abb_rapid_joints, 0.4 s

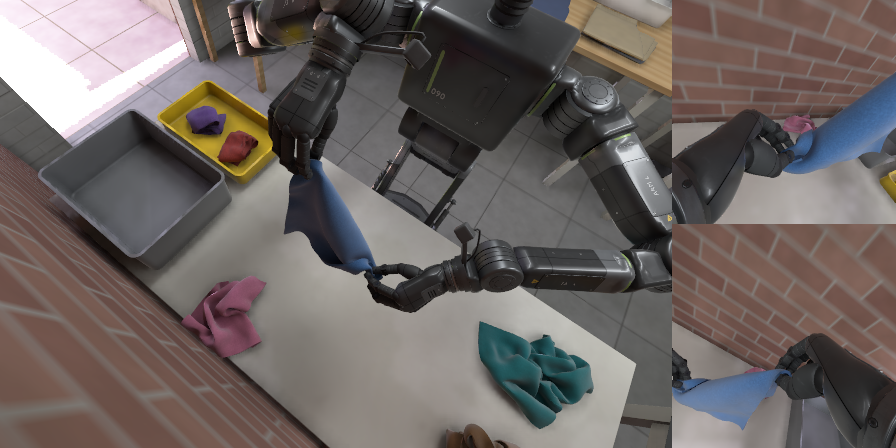R joints 97 29 -56 104 59 -103 63, 498 -88 483, 20 10 -97, 98 0 20, 0, tips 17 43 123, 22 57 125, 5 53 124, -12 50 122, -27 52 110. L joints 81 56 -90 112 62 -27 88, 498 82 262, 0 -78 -62, -100 0 0, 2, tips 18 -41 123, 24 -59 127, 4 -57 126, -13 -53 122, -28 -54 109. Torso joints 351. Base. Camera 721 93 892, -38 -20 -90, -59 80 7
T_ROB_R: MoveAbsJ [97.1,28.8,-55.8,104.2,58.5,-102.8,62.9], vmax, fine, tool0;
T_ROB_R: g_MoveTo 0.0;
T_ROB_R: Set_thumb [16.8,43.2,122.8];
T_ROB_R: Set_index [22.3,56.6,125.0];
T_ROB_R: Set_middle [5.0,53.2,124.1];
T_ROB_R: Set_ring [-12.3,50.4,121.5];
T_ROB_R: Set_little [-27.3,52.1,109.5];
T_ROB_L: MoveAbsJ [81.4,56.1,-89.7,112.4,62.1,-27.1,88.2], vmax, fine, tool0;
T_ROB_L: g_MoveTo 1.9;
T_ROB_L: Set_thumb [18.3,-41.0,123.0];
T_ROB_L: Set_index [23.5,-58.5,126.5];
T_ROB_L: Set_middle [3.9,-57.3,125.7];
T_ROB_L: Set_ring [-12.6,-53.4,122.2];
T_ROB_L: Set_little [-27.6,-53.8,109.2];
Set_torso [350.6];
Set_base [0.0,0.0,0.0];

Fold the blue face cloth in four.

T_ROB_R: Set_thumb [19.4,71.6,107.5];
T_ROB_R: Set_index [19.6,38.3,116.8];
T_ROB_R: Set_middle [4.9,46.3,120.4];
T_ROB_R: Set_ring [-12.3,50.3,121.6];
T_ROB_R: Set_little [-27.3,52.0,109.5];
T_ROB_L: g_MoveTo 13.0;
T_ROB_L: Set_thumb [14.0,-31.5,124.7];
T_ROB_L: Set_index [20.2,-61.0,125.4];
T_ROB_L: Set_middle [4.0,-60.7,125.6];
T_ROB_L: Set_ring [-12.7,-61.1,121.5];
T_ROB_L: Set_little [-27.7,-62.9,109.3];
Set_base [-0.1,0.0,0.0];
